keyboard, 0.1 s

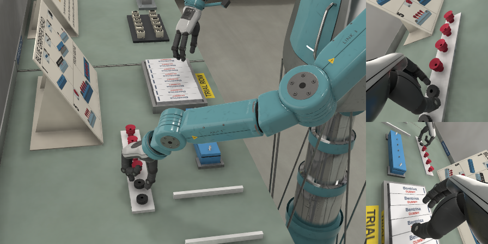R 32 674 1442, 0 100 0, -53 0 -85, 46, tips 15 16 124, 21 77 125, 4 77 125. L -81 778 947, 0 100 0, 83 0 -56, 19, tips 15 -24 124, 16 -71 125, 6 -44 74. Base. Camera 805, 2 54 84, 100 -3 0

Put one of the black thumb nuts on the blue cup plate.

L> f1 x5 thumb 0 -2 0 index 0 2 0
